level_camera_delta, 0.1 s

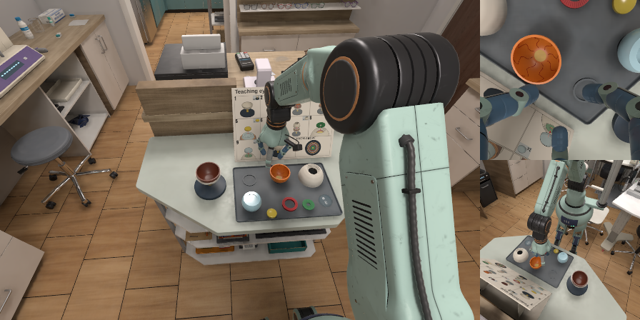R 109 578 510, 1 100 -1, -98 0 -22, 51, tips 0 -32 146, 29 17 147, -29 17 146. Base. Camera 718, 0 76 65, 100 0 0

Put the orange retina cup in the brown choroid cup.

R499500500500500500493t500503500i497498500m503499500
